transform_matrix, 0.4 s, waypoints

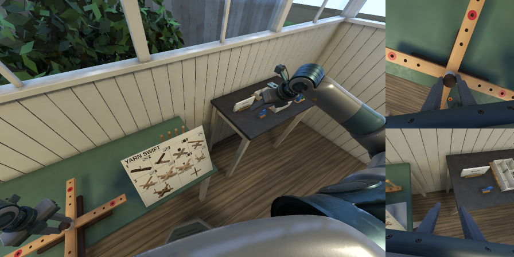R 533 -478 360, 49 -5 -87, -9 -100 0, 50. L 333 489 106, 0 0 -100, 67 -74 0, 33. Base. Head -16 50. Camera 126 -22 806, 62 -18 -76, -27 -96 0
right matrix: 0.865 -0.089 0.494 0.533 -0.075 -0.996 -0.047 -0.478 0.496 0.004 -0.868 0.360; gripper: 0.050
left matrix: 0.740 0.673 -0.003 0.333 0.673 -0.740 -0.004 0.489 -0.005 0.001 -1.000 0.106; gripper: 0.033
base: 0.000 0.000 0.000
head: -0.277 0.864

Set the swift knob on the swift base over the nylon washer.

right matrix: 0.865 -0.089 0.493 0.533 -0.075 -0.996 -0.047 -0.478 0.496 0.004 -0.869 0.360
left matrix: 0.957 -0.291 0.003 0.333 -0.291 -0.957 -0.005 0.489 0.004 0.004 -1.000 0.103; gripper: 0.024
